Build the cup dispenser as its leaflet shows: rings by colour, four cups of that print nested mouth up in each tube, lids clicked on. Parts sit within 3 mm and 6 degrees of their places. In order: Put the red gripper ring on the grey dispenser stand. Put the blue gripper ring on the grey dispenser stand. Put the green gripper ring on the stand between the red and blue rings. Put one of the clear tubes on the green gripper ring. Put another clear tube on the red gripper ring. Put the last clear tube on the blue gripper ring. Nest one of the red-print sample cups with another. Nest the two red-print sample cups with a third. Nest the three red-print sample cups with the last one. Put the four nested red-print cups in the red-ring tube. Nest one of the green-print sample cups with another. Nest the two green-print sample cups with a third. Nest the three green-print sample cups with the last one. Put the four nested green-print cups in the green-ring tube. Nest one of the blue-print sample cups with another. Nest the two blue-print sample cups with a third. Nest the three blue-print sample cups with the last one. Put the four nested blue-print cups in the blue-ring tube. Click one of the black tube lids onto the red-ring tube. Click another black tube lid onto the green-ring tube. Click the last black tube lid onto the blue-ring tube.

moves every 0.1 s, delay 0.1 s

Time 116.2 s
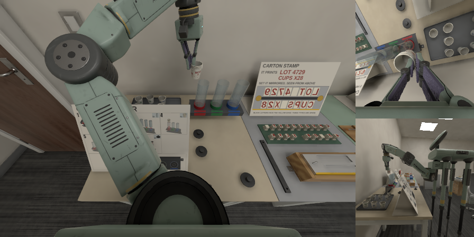C550 R516558372514599496405515527004e454532309 E500550

R516502490499483500500
R515507491499485499500
R511509493500489499500
R506509496500494500500e497506502
R503506498500497500500e498507504
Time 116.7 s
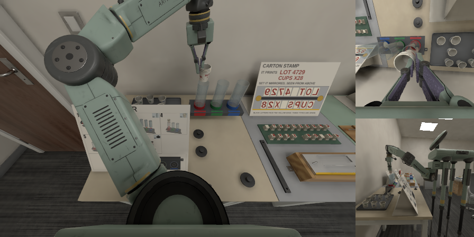C550 R523560367515599500401515501004e453533309 E500550

hold
hold
hold
hold
R500509501500500501500
R501518502500500502500
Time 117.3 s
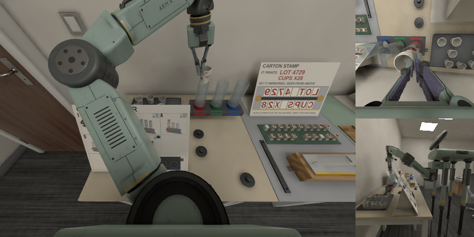C550 R524562367515599500401515499004e453535310 E500550

R501522502
R501520500
R500516500
R500512500
R500506500
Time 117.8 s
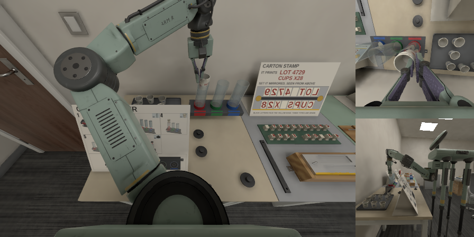C550 R524572367513599500401513499004e451539312 E500550

hold
hold
R500500500500500500513
hold
hold
